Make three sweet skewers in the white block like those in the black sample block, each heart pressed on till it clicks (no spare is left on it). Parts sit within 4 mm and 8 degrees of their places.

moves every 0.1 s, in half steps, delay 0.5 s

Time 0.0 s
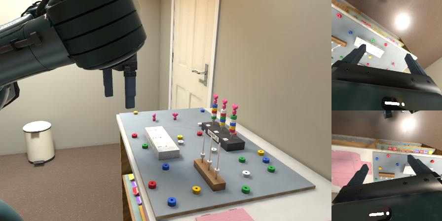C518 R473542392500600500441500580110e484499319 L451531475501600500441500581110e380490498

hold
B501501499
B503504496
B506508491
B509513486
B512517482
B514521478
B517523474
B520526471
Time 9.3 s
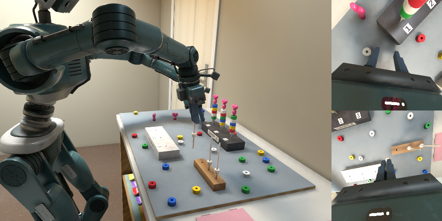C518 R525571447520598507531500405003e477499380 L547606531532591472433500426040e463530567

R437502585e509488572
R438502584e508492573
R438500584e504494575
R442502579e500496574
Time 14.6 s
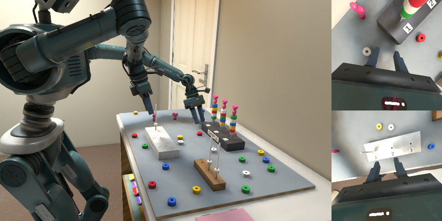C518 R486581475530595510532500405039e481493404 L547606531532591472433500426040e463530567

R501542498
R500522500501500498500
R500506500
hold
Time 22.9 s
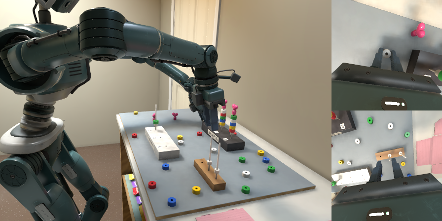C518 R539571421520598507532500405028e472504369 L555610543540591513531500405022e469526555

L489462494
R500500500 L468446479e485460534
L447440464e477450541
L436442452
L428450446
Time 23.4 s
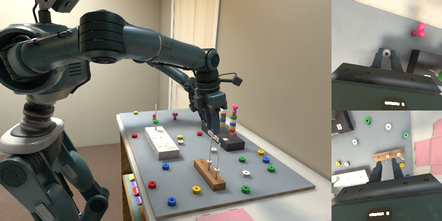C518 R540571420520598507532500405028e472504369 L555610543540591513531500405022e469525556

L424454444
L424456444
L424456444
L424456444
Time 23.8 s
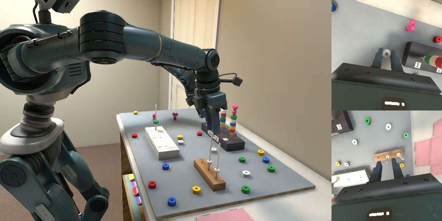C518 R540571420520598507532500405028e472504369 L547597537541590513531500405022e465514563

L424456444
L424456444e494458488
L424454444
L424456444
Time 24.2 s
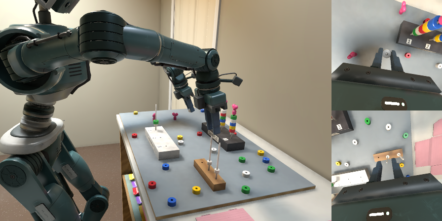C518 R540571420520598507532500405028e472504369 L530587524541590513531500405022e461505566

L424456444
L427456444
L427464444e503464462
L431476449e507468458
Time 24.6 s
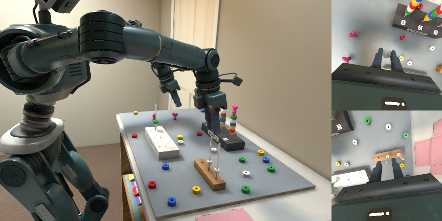C518 R540571420520598507532500405028e472504369 L514577512541590513531500405022e460496564

L452498464
L474516481
L490514493
L497506498
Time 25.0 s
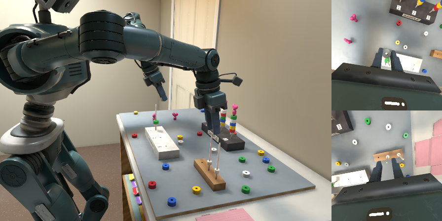C518 R540571420520598507532500405028e472504369 L499568501541590513531500405022e460491561

hold
hold
L515502506
L527506510
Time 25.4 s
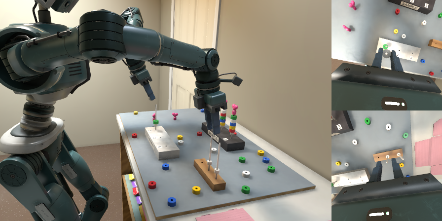C518 R540571420520598507532500405028e472504369 L488568492541590513531500405022e462487553

L527510510
L521512508
L512512504
L504512501
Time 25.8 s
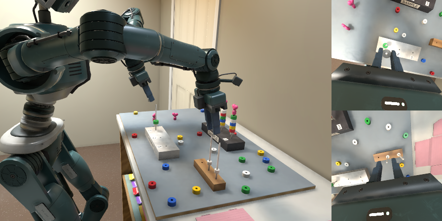C518 R540571420520598507532500405028e472504369 L488568492540590513531500405022e462488553

L500514500
L500520500
L498532499
L498546499
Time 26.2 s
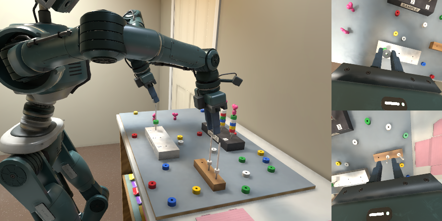C518 R540571420520598507532500405028e472504369 L494570494540591513531500405022e463490555

L500554500e515526486
L500556503e514524488
L500544500e513526490
L500532500e510522490
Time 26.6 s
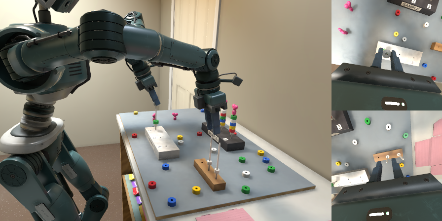C518 R540571420520598507532500405028e472504369 L494574494540591513531500405022e464493554

L500522500
L500512500500500500518
hold
hold
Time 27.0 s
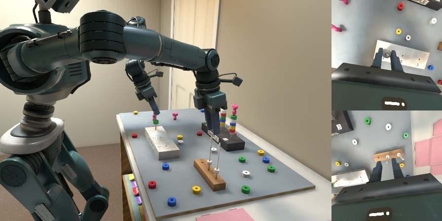C518 R540571420520598507532500405028e472504369 L494586494540591513531500405022e468499551

hold
hold
hold
L496486499
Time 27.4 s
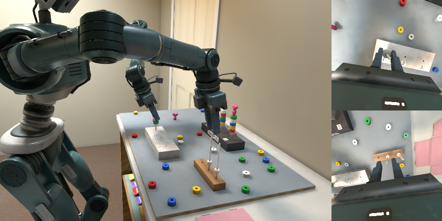C518 R540571420520598507532500405028e472504369 L494590494540591513531500405031e469501551

L488476499
L467488498
L444510498
L431534496
L428550496e519534471
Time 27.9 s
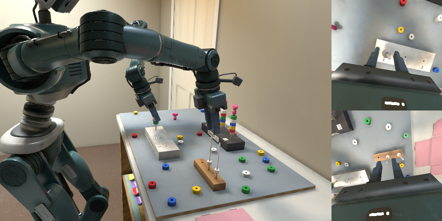C518 R540571420520598507532500405028e472504369 L494590494540591513531500405040e468500551

L434562496e522544464
L447566498
L467558498e515562483
L486542499e506558505
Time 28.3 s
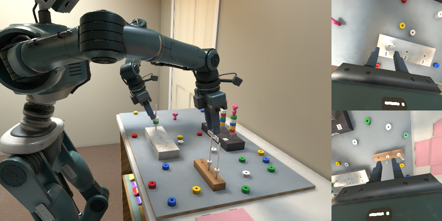C518 R540571420520598507532500405028e472504369 L485589494540590513531500405040e469502549

L494522501e500540510
Le499510504
L500500500
hold
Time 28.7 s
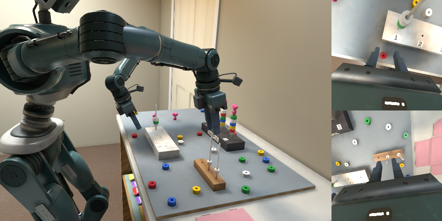C518 R540571420520598507532500405028e472504369 L472603493540591513531500405040e473513543

hold
L500506500
L500514500
L502516501e500520507
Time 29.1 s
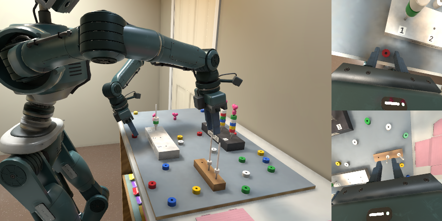C518 R540571420520598507532500405028e472504369 L471607493540591513531500405040e473518544

L500514500e500522507
L499508502e498514506
hold
hold
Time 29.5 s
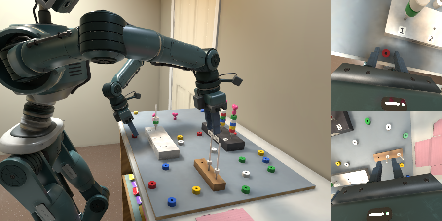C518 R540571420520598507532500405028e472504369 L471608493540591513531500405040e474519544

L500500500500500500479
hold
hold
hold
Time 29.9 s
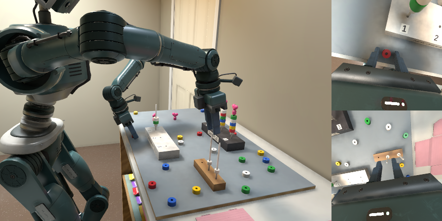C518 R540571420520598507532500405028e472504369 L471610493540591513532500405040e473522545

hold
hold
L500500500500500500496
hold
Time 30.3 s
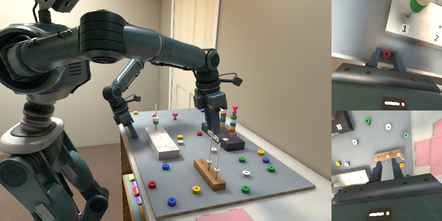C518 R540571420520598507532500405028e472504369 L471610493540591513532500405026e473522545

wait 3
L503480500
L508456499
L520430500
L534410501e484426525
L546402499e479420529
L550404497e475432527
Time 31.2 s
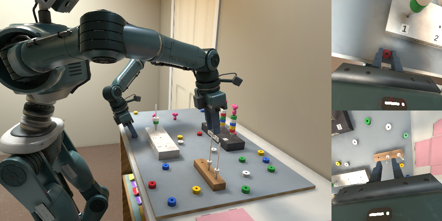C518 R540571420520598507532500405028e472504369 L471608493540591513531500405023e473521546

L551406498e474440525
L550412500e475448521
L540432500
L527456500
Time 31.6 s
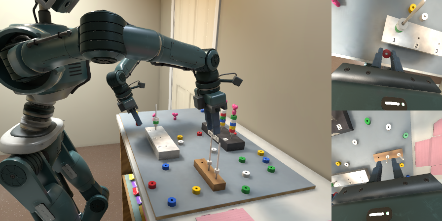C518 R540572420520598507532500405028e472504369 L476593493540591513531500405023e471511550

L514480501
hold
hold
hold
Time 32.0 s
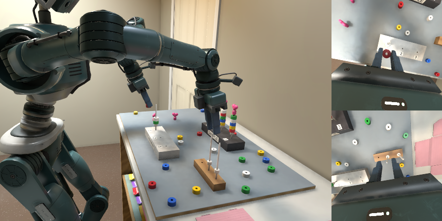C518 R540571420520598507532500405028e472504369 L488571493540591513531500405023e464495556

hold
L510502503
L521504505
L520506507
L515506506
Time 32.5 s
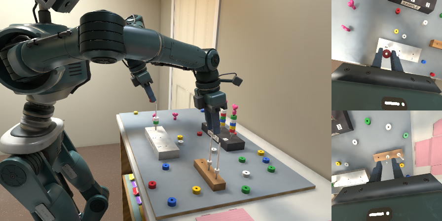C518 R540571420520598507532500405028e472504369 L490569493540590513531500405023e464494556

L508508503
L503510500
L500514500
R500504500 L500522500
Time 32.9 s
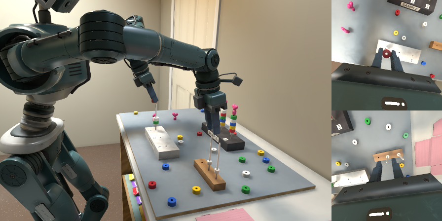C518 R540571420520598507532500405028e472504369 L493569494540591513531500405023e464496557

R499516502 L498536499
R499532502 L498548499
R499548502 L500552497e513524490
R499556502500500500494 L498548499e511522488
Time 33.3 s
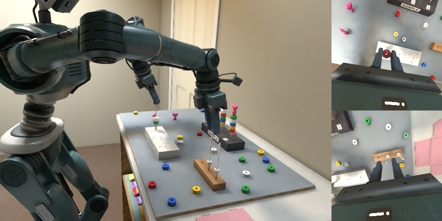C518 R540571420520598507532500405028e472504369 L494572494540590514531500405023e464497557

R500550500 L500532500e508516493
R500536500 L500518500
R500518500
hold
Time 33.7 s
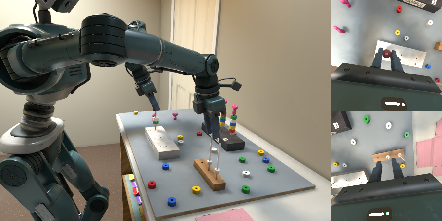C518 R540578420520598507532500405028e473507369 L494581494540591513531500405023e467502555

L500500500
R500500500500500500478 L500500500500500500517
hold
hold
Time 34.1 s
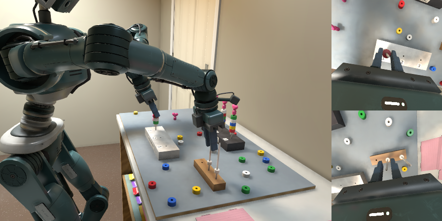C518 R540586420520598507531500405022e474510370 L494586494540590513531500405023e468505554

hold
hold
hold
hold
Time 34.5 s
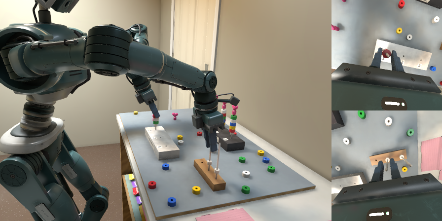C518 R540586420520598507531500405015e474510370 L494586494540590513531500405030e468505554

hold
R500478500 L500480500
R498456503 L499454502
R490440513 L496424509499500502500
R481438526 L495406521
R462456551 L485416544500500503500e451454556
R441478576e505470521 L476438569499500504500e438468574
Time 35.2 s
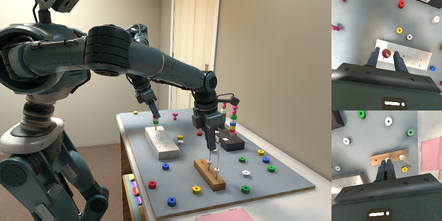C518 R540586420520598507531500405003e474510370 L494586494540591513531500405040e468504555

R434492586 L472462589499500504500e428492591
R433498587502500501500 L468480601499500504500e417510595
R433502587 L466488604499500504500e404522596
R433500587 L467488602499500504500e396532587
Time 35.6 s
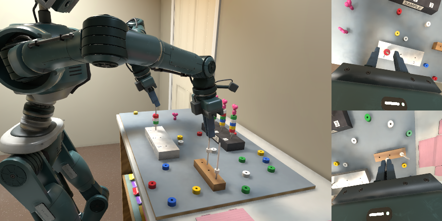C518 R536573425521598507531500405003e473504370 L492569497540591513531500405040e460494563

R433502587 L468488603499500504500e389542577
R433502587 L467488605499500504500
R434502586 L464488603499498504500
R437502582 L460488597499498504500
